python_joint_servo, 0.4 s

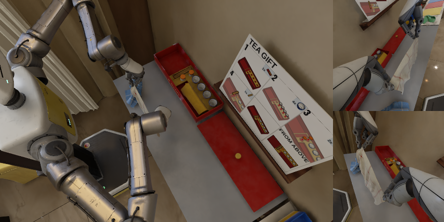R joints 62 86 -55 141 88 -62 42, 470 -229 281, -27 2 -96, 80 56 -21, 0, tips 17 43 134, 19 55 135, 7 49 67, -11 46 61. L joints 93 54 -84 138 71 -60 80, 468 4 280, -27 -3 -96, -81 55 21, 0, tips 17 -42 135, 19 -57 136, 7 -48 67, -11 -46 60. Torso joints 758. Base. Camera 402 -562 1169, 14 37 -92, 88 -48 -6
right.servo_j([1.089, 1.500, -0.961, 2.468, 1.541, -1.078, 0.729])
right.gripper.move(0.000)
right.move_thumb(0.017, 0.043, 0.134)
right.move_index(0.019, 0.055, 0.135)
right.move_middle(0.007, 0.049, 0.067)
right.move_ring(-0.011, 0.046, 0.061)
left.servo_j([1.627, 0.948, -1.471, 2.409, 1.241, -1.052, 1.396])
left.gripper.move(0.000)
left.move_thumb(0.017, -0.042, 0.135)
left.move_index(0.019, -0.057, 0.136)
left.move_middle(0.007, -0.048, 0.067)
left.move_ring(-0.011, -0.046, 0.060)
torso.move(0.758)
base.move(0.000, 0.000, 0.000)

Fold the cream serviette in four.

right.servo_j([1.071, 1.493, -0.969, 2.459, 1.500, -1.063, 0.743])
right.move_thumb(0.019, 0.063, 0.126)
right.move_index(0.021, 0.036, 0.126)
right.move_middle(0.007, 0.048, 0.068)
left.servo_j([1.608, 0.944, -1.480, 2.398, 1.200, -1.056, 1.414])
left.move_thumb(0.020, -0.065, 0.126)
left.move_index(0.022, -0.034, 0.126)
